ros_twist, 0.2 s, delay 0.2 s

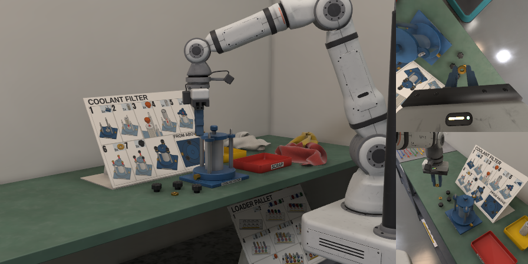R 418 326 183, -1 0 -100, -80 60 1, 20. Camera -603 1277 401, 72 -67 -16, -68 -73 -1

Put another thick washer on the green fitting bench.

twist: {linear: {x: -0.022, y: 0.073, z: -0.243}, angular: {x: -0.01, y: 0.02, z: -0.14}}
gripper: {position: 0.016}
